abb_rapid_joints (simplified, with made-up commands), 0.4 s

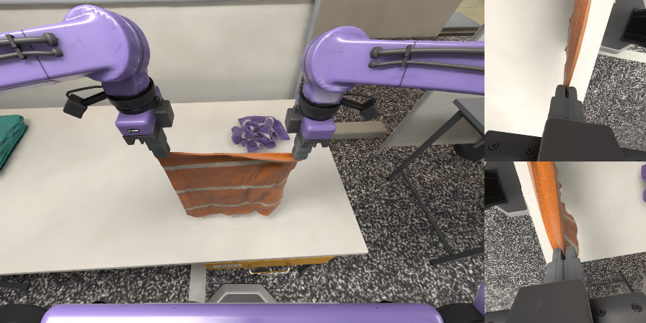R joints 143 39 56 116 -25 -93 -3, 411 -129 1154, 0 0 -100, 100 4 0, 5. L joints 143 49 61 119 -22 -105 6, 397 167 1181, 0 0 -100, -100 -5 0, 3. Torso joints 817. Base. Head 0 54. Camera 123 0 1523, 58 0 -81, 0 -100 0
T_ROB_R: MoveAbsJ [142.5,38.7,56.3,116.0,-25.2,-93.1,-3.5], v10, fine, tool0;
T_ROB_R: g_MoveTo 4.7;
T_ROB_L: MoveAbsJ [142.7,48.6,60.9,118.8,-22.3,-105.0,6.1], v10, fine, tool0;
T_ROB_L: g_MoveTo 2.6;
Set_torso [816.8];
Set_base [0.0,0.0,0.0];
Set_head [-0.1,54.4];

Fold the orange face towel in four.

T_ROB_R: MoveAbsJ [143.0,39.8,55.8,116.3,-25.2,-93.8,-3.9], v20, fine, tool0;
T_ROB_R: g_MoveTo 6.3;
T_ROB_L: MoveAbsJ [142.9,49.3,60.6,119.1,-22.4,-105.5,6.1], v10, fine, tool0;
T_ROB_L: g_MoveTo 0.0;
Set_head [-0.2,54.4];
